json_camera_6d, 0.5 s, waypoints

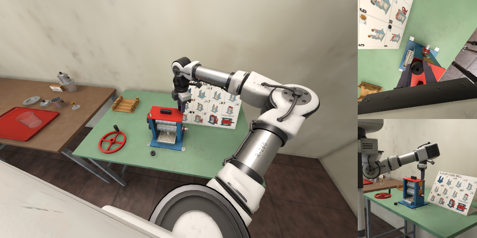R 12 -57 645, 0 68 74, 44 66 -61, 29. Base. Camera 670, 0 -68 -73
{"arm": {"position": [0.012, -0.057, 0.645], "rotation": [0.897, -0.327, 0.299, 0.443, 0.659, -0.608], "gripper": 0.029}, "base": [0.000, 0.000, 0.000]}

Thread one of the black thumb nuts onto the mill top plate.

{"arm": {"position": [0.012, -0.056, 0.644], "rotation": [0.732, 0.501, -0.462, -0.682, 0.537, -0.497], "gripper": 0.000}, "base": [0.000, 0.000, 0.000]}
